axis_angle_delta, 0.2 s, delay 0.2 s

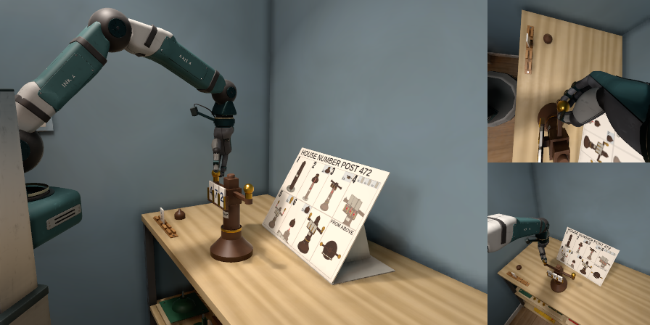R 435 -351 1040, -61 1 -79, 79 -1 -61, 18, tips 13 28 124, 25 61 126, 6 60 125. Base. Camera -611 -611 1278, 97 16 -19, 17 -99 0

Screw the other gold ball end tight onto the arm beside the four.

position: -0.2 -0.2 0.0; rotation: -0.01 0.00 -1.00 52.8; gripper: 0.3; thumb: 0.5 1.1 -0.2; index: -0.2 -0.6 -0.2; middle: 0.0 -0.3 -0.1
base: 0.0 0.0 0.0
